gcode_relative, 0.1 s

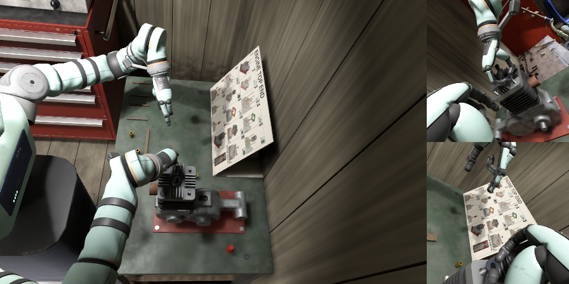R 489 34 1047, 7 8 -99, 70 71 11, 7, tips 14 26 90, 15 51 92, 6 38 53. L 473 187 1082, 8 -20 -98, -37 90 -21, 41, tips 12 -2 105, 12 -76 105, 5 -36 62. Base. Camera 512 -331 1797, 12 51 -85, 99 -2 13

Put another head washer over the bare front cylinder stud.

T1 G91 G1 X-1.1 Y-0.5 Z-0.2 A1.2 B2.2 C0.0 S0.0
T2 G91 G1 X0.0 Y0.0 Z0.0 A0.0 B0.0 C0.0 S41.5
